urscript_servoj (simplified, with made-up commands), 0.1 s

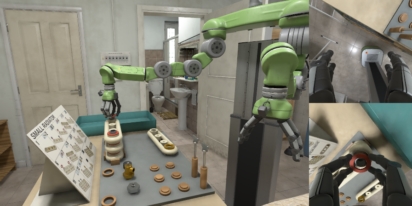R joints 33 48 29 19 140 119 -95, 588 -528 171, 0 0 -100, -93 -37 0, 36, tips 19 -26 146, 18 26 146, -18 26 146, -18 -27 146. L joints 8 -27 93 51 70 -160 152, 460 251 211, 0 0 -100, 0 -100 0, 126, tips 18 74 147, 18 -74 147, -18 -74 147, -18 74 147. Torso joints 836. Base. Camera 1043 424 458, -62 -75 -21, -77 64 -2
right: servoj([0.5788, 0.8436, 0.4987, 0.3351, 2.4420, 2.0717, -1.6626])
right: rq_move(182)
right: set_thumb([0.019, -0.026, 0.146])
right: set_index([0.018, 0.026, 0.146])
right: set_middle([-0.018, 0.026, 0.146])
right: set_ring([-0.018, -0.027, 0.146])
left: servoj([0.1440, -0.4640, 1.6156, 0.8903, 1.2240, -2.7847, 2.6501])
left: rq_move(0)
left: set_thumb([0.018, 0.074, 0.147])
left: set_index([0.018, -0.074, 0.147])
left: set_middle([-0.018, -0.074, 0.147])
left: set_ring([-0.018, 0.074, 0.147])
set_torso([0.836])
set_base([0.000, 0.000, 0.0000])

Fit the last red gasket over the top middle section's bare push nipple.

right: servoj([0.5817, 0.8419, 0.4631, 0.3512, 2.4697, 2.0324, -1.6362])
right: rq_move(212)
right: set_thumb([0.019, -0.021, 0.145])
right: set_index([0.018, 0.017, 0.144])
right: set_middle([-0.018, 0.017, 0.144])
right: set_ring([-0.018, -0.017, 0.144])
set_base([0.000, 0.000, -0.0001])
